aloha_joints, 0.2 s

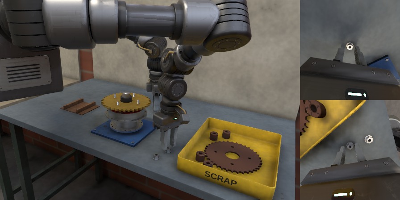R joints 93 33 -125 114 -59 -10 -104, 442 -252 28, 0 0 -100, -100 -3 0, 30. L joints 87 -8 -122 49 -63 18 124, 612 36 29, 0 0 -100, -48 -88 0, 30. Torso joints 751. Base. Camera -54 -786 471, 57 74 -36, 80 -60 3
[1.523, -0.145, -2.138, 0.860, -1.099, 0.313, 2.170, 0.27, 1.630, 0.575, -2.178, 1.988, -1.022, -0.178, -1.822, 0.27, 0.751, 0.000, 0.000, 0.000]

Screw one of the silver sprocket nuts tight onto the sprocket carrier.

[1.512, -0.150, -2.164, 0.857, -1.072, 0.317, 2.183, 0.27, 1.593, 0.582, -2.155, 1.971, -1.032, -0.200, -1.840, 0.27, 0.750, 0.000, 0.000, 0.000]
